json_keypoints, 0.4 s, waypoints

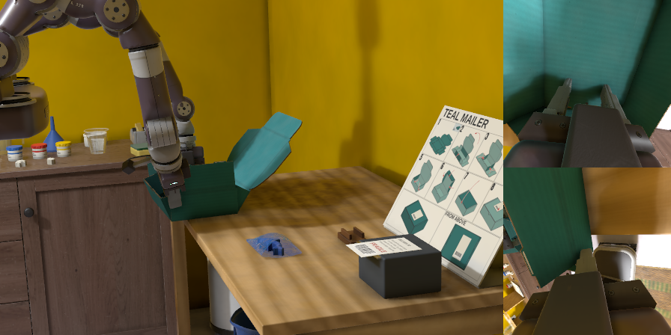R 426 -138 833, 17 51 -85, 7 -86 -50, 0. L 493 62 797, 1 -16 -99, -100 -3 -1, 57. Base. Camera 132 -2035 1322, 24 95 -21, 97 -25 -4
{"right": {"points": [405.7, -199.2, 934.9, 425.0, -129.7, 838.5, 426.4, -146.9, 828.4]}, "left": {"points": [491.4, 81.3, 915.2, 454.1, 61.2, 796.5, 531.0, 63.2, 797.0]}, "base": [0.0, 0.0, 0.000]}

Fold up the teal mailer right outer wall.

{"right": {"points": [455.2, -177.0, 948.6, 456.1, -112.4, 846.9, 456.2, -130.6, 837.4]}, "left": {"points": [489.1, 83.4, 904.9, 451.5, 62.4, 786.5, 528.5, 63.9, 786.8]}, "base": [-0.1, 0.1, 0.000]}
